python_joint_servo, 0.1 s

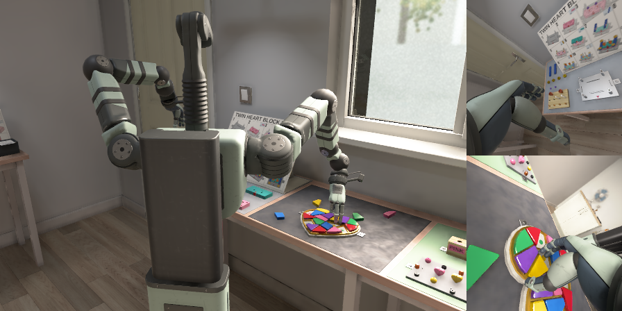R joints 121 28 -8 91 34 -58 136, 340 -434 29, 0 3 -100, -99 12 0, 52, tips 13 6 104, 19 71 106, 5 71 106, -8 33 53. L joints 155 31 39 108 50 -13 -20, 524 202 307, 0 0 -100, -100 0 0, 81, tips 13 10 103, 18 -89 104, 3 -89 105, -11 -90 102. Torso joints 690. Base. Camera -914 -262 661, 94 16 -31, 16 -99 -2
right.servo_j([2.113, 0.489, -0.142, 1.586, 0.593, -1.015, 2.374])
right.gripper.move(0.052)
right.move_thumb(0.013, 0.006, 0.104)
right.move_index(0.019, 0.071, 0.106)
right.move_middle(0.005, 0.071, 0.106)
right.move_ring(-0.008, 0.033, 0.053)
left.servo_j([2.713, 0.547, 0.686, 1.886, 0.876, -0.225, -0.341])
left.gripper.move(0.081)
left.move_thumb(0.013, 0.010, 0.103)
left.move_index(0.018, -0.089, 0.104)
left.move_middle(0.003, -0.089, 0.105)
left.move_ring(-0.011, -0.090, 0.102)
torso.move(0.690)
base.move(0.000, 0.000, 0.000)

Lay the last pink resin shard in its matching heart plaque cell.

right.servo_j([2.156, 0.478, -0.157, 1.607, 0.608, -1.033, 2.362])
right.move_thumb(0.013, 0.007, 0.104)
right.move_index(0.020, 0.071, 0.106)
right.move_middle(0.005, 0.072, 0.106)
right.move_ring(-0.008, 0.033, 0.055)
